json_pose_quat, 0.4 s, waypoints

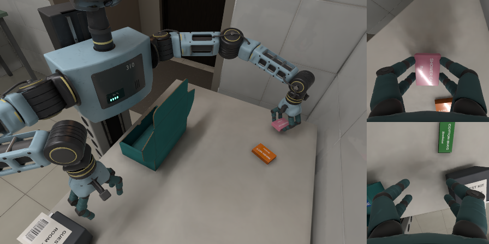R 362 -269 141, 10 0 -99, 0 -100 0, 69, tips 18 -43 131, 19 43 131, -19 43 131, -19 -42 131. L 587 463 50, 4 10 -99, 95 -33 1, 43, tips 19 29 130, 19 -30 131, -19 -30 131, -19 29 131. Base. Camera 664 -308 684, -45 53 -72, 74 67 4
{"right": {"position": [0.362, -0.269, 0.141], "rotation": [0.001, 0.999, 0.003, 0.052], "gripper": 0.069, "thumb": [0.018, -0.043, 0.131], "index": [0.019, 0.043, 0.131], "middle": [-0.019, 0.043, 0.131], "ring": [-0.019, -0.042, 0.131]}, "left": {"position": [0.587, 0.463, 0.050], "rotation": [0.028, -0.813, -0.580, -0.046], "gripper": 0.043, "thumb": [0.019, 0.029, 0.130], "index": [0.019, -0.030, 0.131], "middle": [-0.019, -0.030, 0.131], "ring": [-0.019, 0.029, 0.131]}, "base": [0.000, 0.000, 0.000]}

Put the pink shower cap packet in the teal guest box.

{"right": {"position": [0.362, -0.270, 0.141], "rotation": [0.002, 0.999, 0.002, 0.053], "thumb": [0.018, -0.042, 0.131]}, "left": {"position": [0.543, 0.440, 0.134], "rotation": [0.029, -0.813, -0.579, -0.044], "gripper": 0.028, "thumb": [0.019, 0.014, 0.126], "index": [0.019, -0.005, 0.123], "middle": [-0.019, -0.005, 0.123], "ring": [-0.019, 0.005, 0.123]}}
